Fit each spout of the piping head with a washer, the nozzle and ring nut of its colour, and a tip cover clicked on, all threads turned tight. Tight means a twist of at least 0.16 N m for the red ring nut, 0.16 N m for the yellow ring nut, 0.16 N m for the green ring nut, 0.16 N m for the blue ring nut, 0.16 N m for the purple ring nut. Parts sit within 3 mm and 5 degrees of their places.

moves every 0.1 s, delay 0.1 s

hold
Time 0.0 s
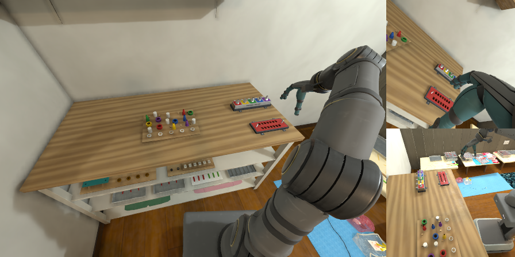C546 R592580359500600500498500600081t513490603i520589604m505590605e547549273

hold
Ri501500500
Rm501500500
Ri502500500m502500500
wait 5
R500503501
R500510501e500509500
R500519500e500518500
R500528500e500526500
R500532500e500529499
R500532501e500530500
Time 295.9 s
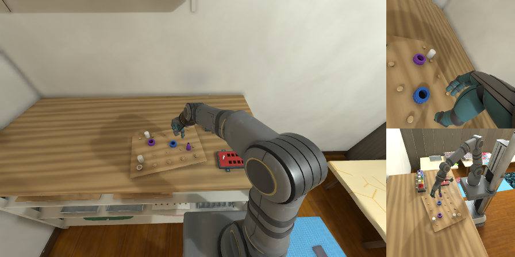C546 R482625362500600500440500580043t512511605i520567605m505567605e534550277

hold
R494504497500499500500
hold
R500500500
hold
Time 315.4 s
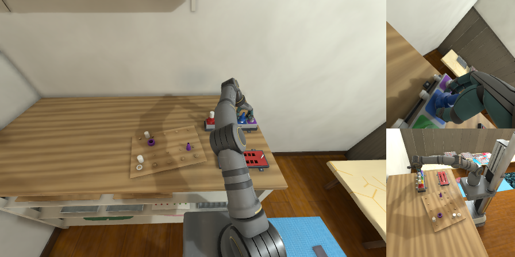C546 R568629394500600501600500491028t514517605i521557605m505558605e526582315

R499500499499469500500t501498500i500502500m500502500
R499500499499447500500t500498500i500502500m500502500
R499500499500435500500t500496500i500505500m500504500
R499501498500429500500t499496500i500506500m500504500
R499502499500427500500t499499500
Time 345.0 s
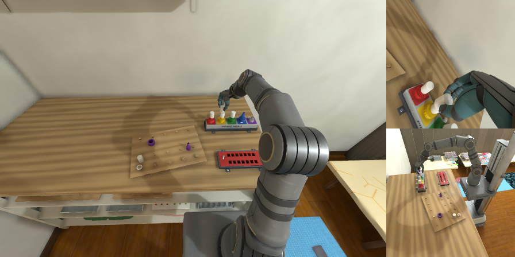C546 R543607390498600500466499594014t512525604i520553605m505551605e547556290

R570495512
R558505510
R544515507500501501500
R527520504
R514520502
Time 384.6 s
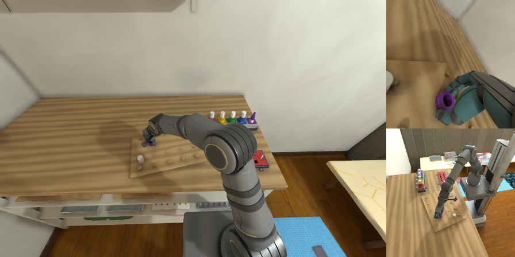C546 R448640362500600500430500571034t513516604i520562605m506562605e519561294

Rt500503500i500495500m500496500
Rt500498500i500498500m500496500
Ri500501500m500495500
Rt501505500i500498500m500499500
Rt501516497i499493498m499496498
Rt502520496i499491498m499495498
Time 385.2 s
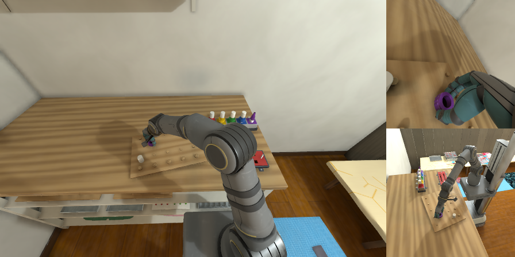C546 R448640362500600500430500571030t513516604i520559605m506558605e519561294

Rt501515497i499493498
Rt501516496i499491498m500494498
Rm500493498
Rt501518496i499489498m500492498
Rt501518495m500491497
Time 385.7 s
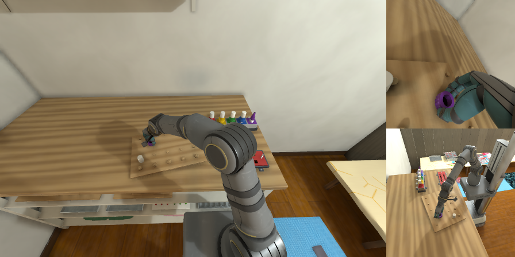C546 R448640362500600500430500571027t512519604i520559605m505558605e519561294

hold
Rt502519495i498489497
Rt502520495
R501498500i498488497
R501492500t502521494m500491497
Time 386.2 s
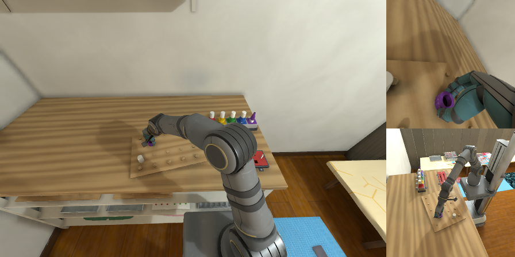C546 R448640362500600500430500571027t512519604i520558605m505558605e519561294

R502483501
R504471501t503522494m500490497
R511462503t503523493i499488496
R527461507i499487496m499490496
R544464511
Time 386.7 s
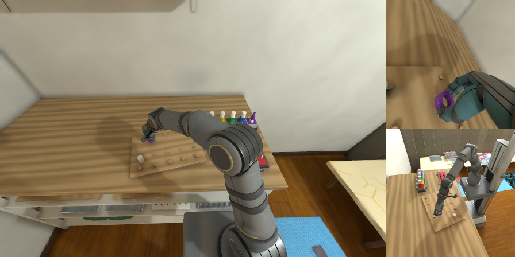C546 R450632362500600500430500571027t512519604i520558605m506558605e521560293

R560473515500499500500t503524492
R567480516
R571486517
R572488518
R573490518499499500500
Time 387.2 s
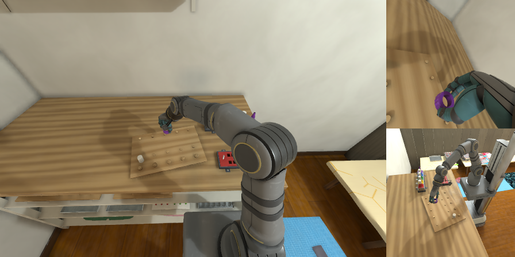C546 R472622368500600501429499571026t512519604i521558605m505558605e532555288

R573490518
R573490518
R573490518500499500500
R573490518
R573491518500498500500
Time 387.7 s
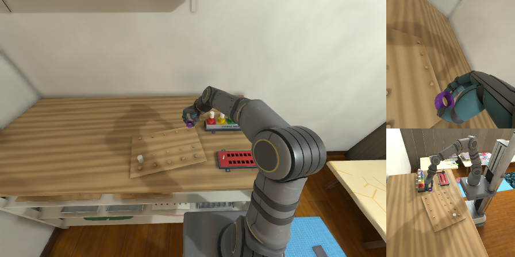C546 R500619375500600500429500570026t512519604i521558605m505558605e541553286

R573491518
R573491518
R573490518
R573491518500499499500
R573491518
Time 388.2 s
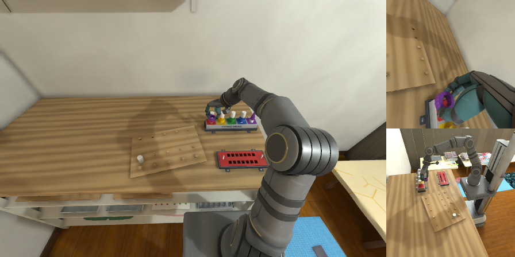C546 R527615381499600500428500569026t512519604i521558605m505558605e548555288

R573491518
R573491518500499500500
R573491518
R573491518500499500500
R572492518
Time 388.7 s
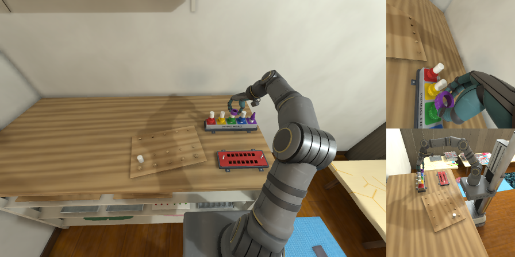C546 R555611388500600500427500568026t512519604i521558605m505558605e558562295

R570499517500503500500
R565508516500507500500
R550520512500505500500
R532529508501501499500i497486496
R516530504501496499500
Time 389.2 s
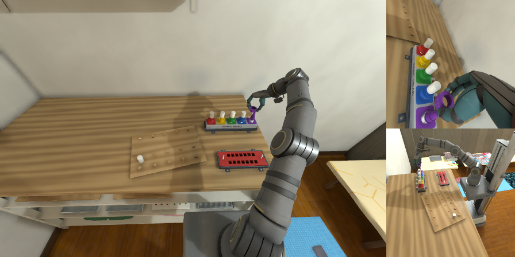C546 R579614394499600499429500571026t512519604i521558605m505558605e568579307

R507526502501494499500
R502516501
R501508500500497500500
R500503500
hold
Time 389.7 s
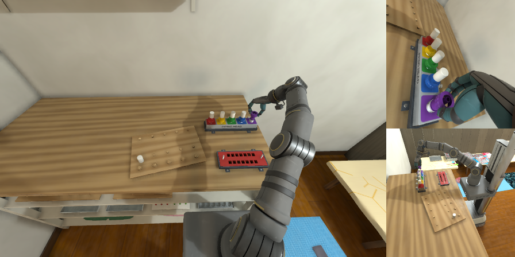C546 R582621395500600500426500567026t512519604i519558605m505557605e570584309

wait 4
R499499500
hold
hold
R499500500
hold
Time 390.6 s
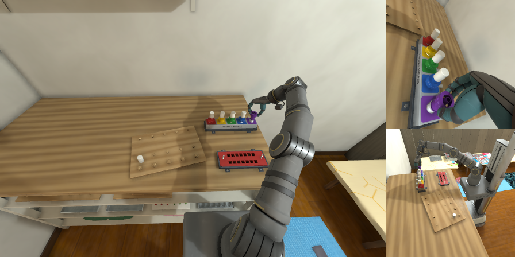C546 R581622395500600500425500567026t512519604i519558605m505557605e570585310

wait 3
R500501500
R500503500
R500505500
R500506500
R500507500
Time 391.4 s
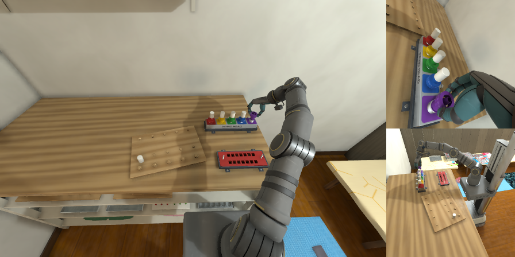C546 R581622395500600500425500567026t512519604i519558605m505557605e570584309

R500508500t501524493
R500508500
R500507500
R500505500
hold
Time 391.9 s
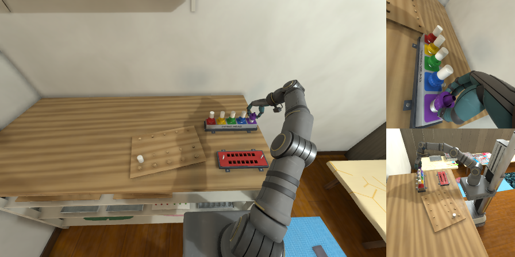C546 R581625395500600500425500567026t511519604i519558605m505558605e570584309

R500502499
R500503500
R500500500
hold
hold
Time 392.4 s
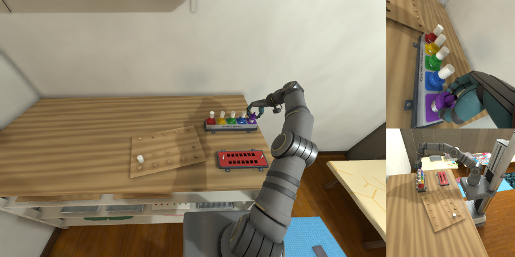C546 R581626395500600500425500567026t511519604i519558605m505558605e570584309

Rt504524493
hold
hold
hold
R501500500
hold
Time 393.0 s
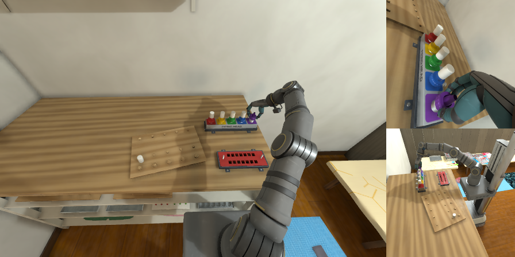C546 R581626395500600500425500567026t511519604i519558605m505558605e570584309

hold
R501500500
R500499501
R500500501
R499500501
hold
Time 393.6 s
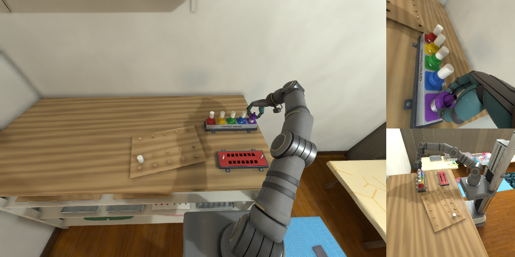C546 R581626395500600500425500567026t511519604i519558605m505558605e570584309

R498500500
R498500499
R499500498
R501500498
R502500499
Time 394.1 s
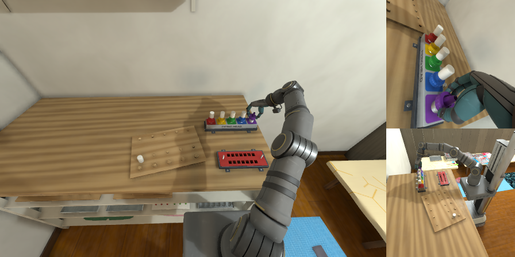C546 R581626395500600500425500567026t511519604i519558605m505558605e570583308

R503500500
hold
R502500502
hold
R499500503
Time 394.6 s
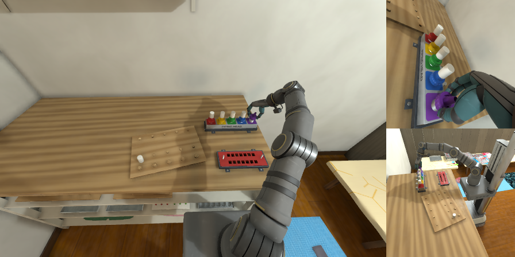C546 R582626395500600500425500567026t512519604i519558605m505557605e571584308

R498500502
R497500501
R498500500
R499500499
R501500498
